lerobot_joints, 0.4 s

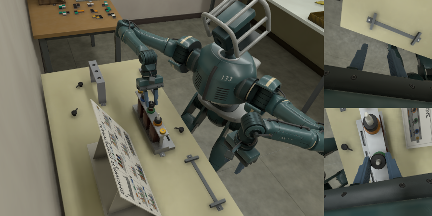R joints 113 66 -95 135 -75 72 5, 340 -158 179, 16 34 -93, 91 -42 0, 31. L joints 118 63 -96 109 109 -103 31, 400 291 231, 0 -1 -100, -30 -95 0, 44. Torso joints 293. Base. Camera 1009 407 995, -58 -43 -69, -67 74 9
{"right_j1.pos": 112.7, "right_j2.pos": 65.6, "right_j3.pos": -95.1, "right_j4.pos": 135.3, "right_j5.pos": -74.5, "right_j6.pos": 72.2, "right_j7.pos": 5.4, "right_grip.pos": 29, "left_j1.pos": 118.2, "left_j2.pos": 62.7, "left_j3.pos": -95.9, "left_j4.pos": 109.3, "left_j5.pos": 108.9, "left_j6.pos": -103.4, "left_j7.pos": 30.9, "left_grip.pos": 40, "t1.pos": 293.1, "forward.pos": 0.0, "left.pos": 0.0, "turn_left.pos": 0.0}

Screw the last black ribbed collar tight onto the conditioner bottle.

{"right_j1.pos": 112.3, "right_j2.pos": 65.9, "right_j3.pos": -96.7, "right_j4.pos": 136.1, "right_j5.pos": -76.2, "right_j6.pos": 70.8, "right_j7.pos": 5.5, "right_grip.pos": 0, "left_j1.pos": 118.2, "left_j2.pos": 62.6, "left_j3.pos": -95.9, "left_j4.pos": 109.2, "left_j5.pos": 108.9, "left_j6.pos": -103.4, "left_j7.pos": 30.9, "left_grip.pos": 40, "t1.pos": 292.7, "forward.pos": 0.1, "left.pos": 0.0, "turn_left.pos": 0.0}
